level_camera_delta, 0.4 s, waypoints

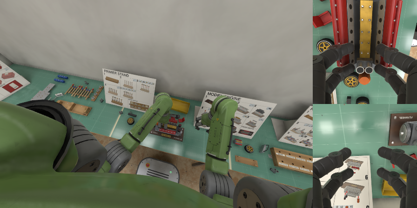R 287 665 240, 0 100 0, -96 0 27, 38, tips 18 -27 147, 18 27 146, -18 27 146, -18 -27 147. L 53 709 284, 8 100 -2, -25 0 -97, 30, tips 18 23 146, 18 -23 147, -18 -24 147, -18 24 147. Base. Camera 854, 0 85 52, 100 0 0

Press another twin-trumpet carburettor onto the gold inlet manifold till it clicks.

R611517486500522500499t500500500i500500500m500500500r500500500 L424463530500452505508t500504500i500496500m500497500r500503500 B500500500
